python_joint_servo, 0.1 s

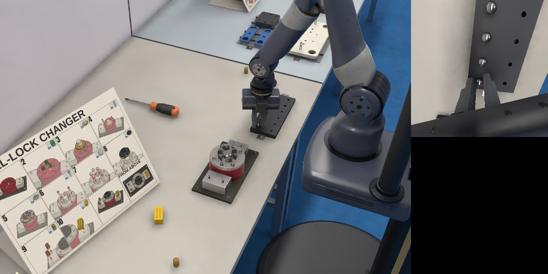R joints 3 32 121 0 27 62, 352 -16 28, 0 0 -100, -91 -41 0, 15. Torso joints 535. Base. Camera 5 1190 1069, 30 -69 -66, -91 -40 0
arm.servo_j([0.058, 0.557, 2.116, 0.006, 0.470, 1.086])
arm.gripper.move(0.015)
torso.move(0.535)
base.move(0.000, 0.000, 0.000)

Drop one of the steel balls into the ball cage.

arm.servo_j([0.056, 0.559, 2.113, 0.005, 0.470, 1.088])
arm.gripper.move(0.009)
